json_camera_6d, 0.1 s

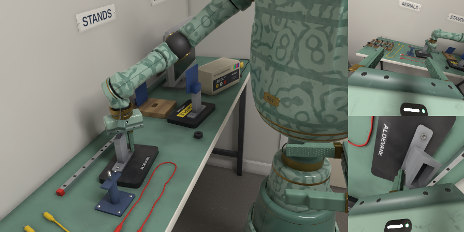R -147 103 959, 7 88 47, -93 23 -29, 13. L 188 87 471, -93 1 37, 32 -45 83, 110. Base. Camera 567, -7 -88 -47
{"right": {"position": [-0.147, 0.103, 0.959], "rotation": [0.366, 0.417, -0.832, -0.928, 0.229, -0.293], "gripper": 0.013}, "left": {"position": [0.188, 0.087, 0.471], "rotation": [-0.176, -0.894, -0.413, 0.325, -0.449, 0.833], "gripper": 0.110}, "base": [0.000, 0.000, 0.000]}

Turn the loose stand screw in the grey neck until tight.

{"right": {"position": [-0.147, 0.103, 0.959], "rotation": [0.368, 0.418, -0.831, -0.928, 0.230, -0.295], "gripper": 0.013}, "left": {"position": [0.188, 0.087, 0.471], "rotation": [-0.176, -0.894, -0.413, 0.325, -0.448, 0.833], "gripper": 0.110}, "base": [0.000, 0.000, 0.000]}
